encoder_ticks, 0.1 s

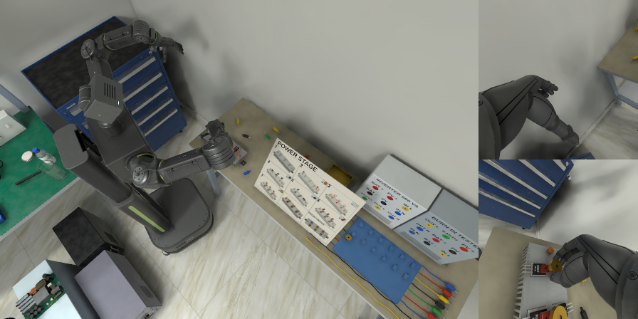R joints 118 30 -136 119 86 -16 16, 429 -31 71, 0 -1 -100, 32 95 -1, 18, tips 12 25 104, 18 56 105, 3 56 104, -11 53 102, -23 55 92. L joints 147 78 -118 119 90 -81 40, 448 331 312, 0 0 -100, -100 0 0, 81, tips 13 10 103, 18 -89 104, 3 -90 105, -11 -90 102, -24 -88 86. Torso joints 675. Base. Camera 183 -783 1211, 21 42 -88, 83 -55 -7
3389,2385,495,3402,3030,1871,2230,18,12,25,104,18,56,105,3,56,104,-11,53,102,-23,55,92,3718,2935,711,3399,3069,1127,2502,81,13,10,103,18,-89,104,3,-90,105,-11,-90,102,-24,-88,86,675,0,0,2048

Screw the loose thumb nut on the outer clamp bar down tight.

3284,2445,636,3482,2644,1612,2758,3,15,41,98,17,47,102,3,52,103,-11,53,102,-23,55,92,3720,2935,713,3399,3070,1125,2501,81,13,10,103,18,-89,104,3,-90,105,-11,-90,102,-24,-88,86,674,0,0,2048
